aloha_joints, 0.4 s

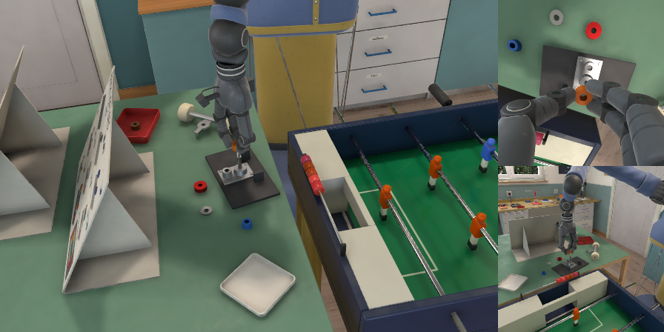R joints 118 30 -125 104 -67 19 -50, 767 -173 877, -1 -1 -100, -87 -50 2, 12, tips 0 -18 176, 15 16 178, -15 19 178. Torso joints 563. Base. Camera 1699 -81 1576, -77 -6 -64, -2 100 -6
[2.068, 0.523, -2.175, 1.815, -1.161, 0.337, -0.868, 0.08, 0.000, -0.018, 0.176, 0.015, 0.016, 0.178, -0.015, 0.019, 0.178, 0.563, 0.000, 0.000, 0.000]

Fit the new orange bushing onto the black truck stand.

[2.058, 0.531, -2.177, 1.843, -1.154, 0.324, -0.891, 0.00, 0.000, -0.002, 0.170, 0.015, 0.004, 0.173, -0.015, 0.006, 0.174, 0.563, 0.000, 0.000, 0.000]
